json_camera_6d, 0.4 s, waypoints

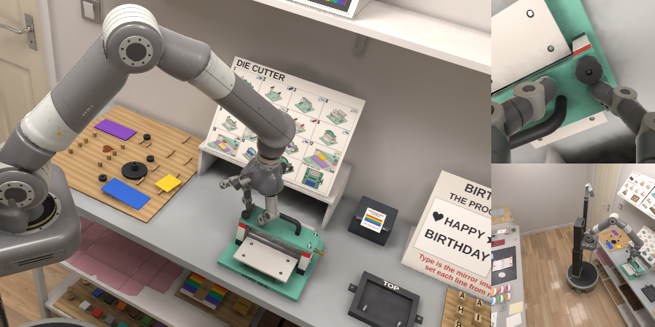R 28 133 1270, -15 78 61, -55 -58 60, 32, tips 0 -28 176, 30 123 158, 0 28 179, -30 123 158. Camera 1011, 15 -78 -60
{"arm": {"position": [0.028, 0.133, 1.270], "rotation": [-0.821, 0.246, -0.515, -0.551, -0.580, 0.601], "gripper": 0.032, "thumb": [0.000, -0.028, 0.176], "index": [0.030, 0.123, 0.158], "middle": [0.000, 0.028, 0.179], "ring": [-0.030, 0.123, 0.158]}}

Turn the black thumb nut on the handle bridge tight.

{"arm": {"position": [-0.012, 0.122, 1.274], "rotation": [-0.820, 0.248, -0.515, -0.550, -0.588, 0.593], "gripper": 0.019, "thumb": [0.000, -0.028, 0.176], "index": [0.030, 0.123, 0.158], "middle": [0.000, 0.026, 0.178], "ring": [-0.030, 0.125, 0.157]}}
